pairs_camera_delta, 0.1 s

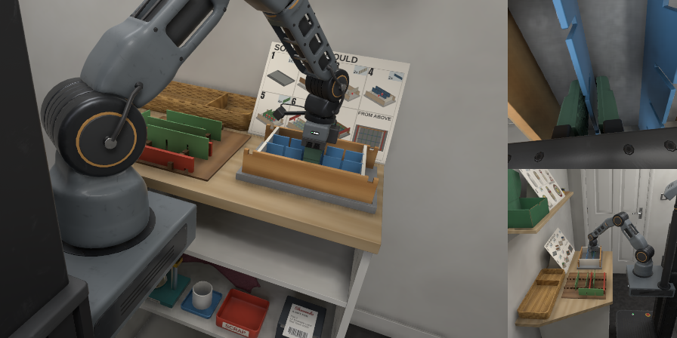R 139 -22 852, -10 88 45, 31 -41 86, 14. Base. Camera 415, 11 -88 -46

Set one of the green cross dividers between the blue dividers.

position x=+2 y=-19 z=-9 | base forward=+0 left=+0 turn_left=+0.0
